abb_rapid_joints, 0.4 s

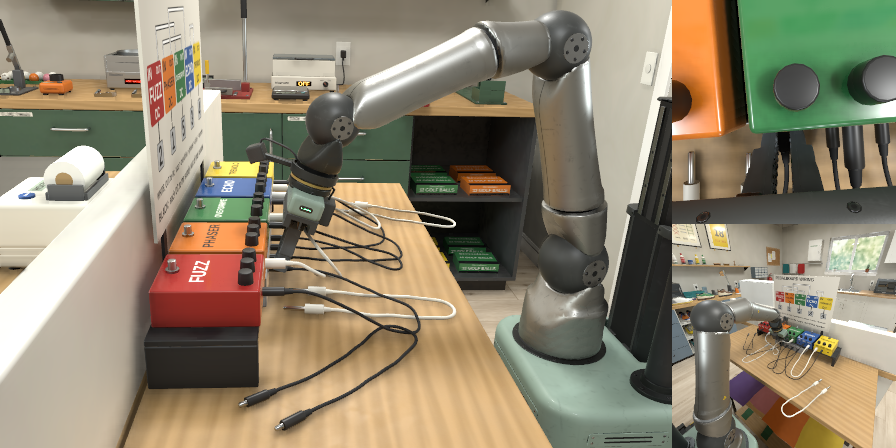R joints -17 11 -2 102 -6 50 18, 550 115 39, 32 0 -95, 0 -100 0, 10. Torso joints 335. Camera 536 941 409, -7 -93 -35, -100 7 3
MoveAbsJ [-16.7,10.6,-2.3,101.8,-5.6,49.7,17.6], vmax, fine, tool0;
g_MoveTo 9.6;
Set_torso [335.3];

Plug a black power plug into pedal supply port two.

MoveAbsJ [-16.7,10.7,-2.4,101.9,-6.2,48.3,17.9], vmax, fine, tool0;
g_MoveTo 0.0;
